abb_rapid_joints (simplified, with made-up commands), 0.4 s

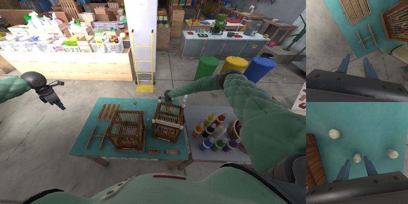R joints 76 30 -125 73 -91 46 -34, 815 -241 779, -1 0 -100, 99 -15 -1, 40. L joints 81 81 -93 113 84 -80 -17, 632 541 1150, 0 0 -100, -76 -65 0, 40. Torso joints 923. Base. Head -7 49. Camera 142 -5 1679, 65 -8 -76, -12 -99 0
T_ROB_R: MoveAbsJ [76.3,29.8,-125.2,73.2,-90.5,46.3,-33.7], v10, fine, tool0;
T_ROB_R: g_MoveTo 40.5;
T_ROB_L: MoveAbsJ [81.4,81.3,-92.8,113.4,84.1,-80.0,-16.7], v10, fine, tool0;
T_ROB_L: g_MoveTo 39.6;
Set_torso [923.5];
Set_base [0.0,0.0,0.0];
Set_head [-6.8,48.7];

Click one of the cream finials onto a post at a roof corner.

T_ROB_R: MoveAbsJ [74.4,28.8,-124.8,70.7,-90.5,45.4,-34.6], v60, fine, tool0;
T_ROB_L: MoveAbsJ [81.4,81.4,-92.8,113.4,84.1,-80.0,-16.7], v10, fine, tool0;
Set_head [-6.7,48.6];
